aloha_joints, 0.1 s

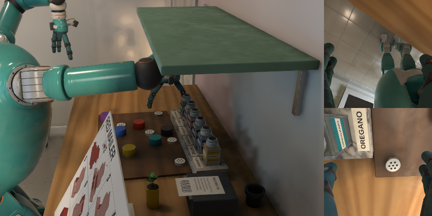R joints 102 66 -69 88 -84 94 73, 553 -243 72, -1 1 -100, -88 47 1, 126, tips 0 -75 146, 12 73 146, -12 74 147. L joints 132 85 -72 130 -53 97 -13, 321 196 219, 0 0 -100, 0 -100 0, 126, tips 0 75 145, 12 -74 147, -12 -74 147. Torso joints 425. Base. Camera -258 -1277 617, 55 73 -40, 80 -60 0
[2.309, 1.484, -1.254, 2.261, -0.922, 1.696, -0.225, 1.00, 0.000, 0.075, 0.145, 0.012, -0.074, 0.147, -0.012, -0.074, 0.147, 1.780, 1.156, -1.203, 1.533, -1.458, 1.634, 1.272, 1.00, 0.000, -0.075, 0.146, 0.012, 0.073, 0.146, -0.012, 0.074, 0.147, 0.425, 0.000, 0.000, 0.000]

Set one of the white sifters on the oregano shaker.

[2.309, 1.484, -1.254, 2.261, -0.922, 1.696, -0.226, 1.00, 0.000, 0.075, 0.145, 0.012, -0.074, 0.147, -0.012, -0.074, 0.147, 1.782, 1.154, -1.203, 1.534, -1.457, 1.636, 1.275, 1.00, 0.000, -0.071, 0.146, 0.012, 0.068, 0.147, -0.012, 0.070, 0.147, 0.425, 0.000, 0.000, 0.000]
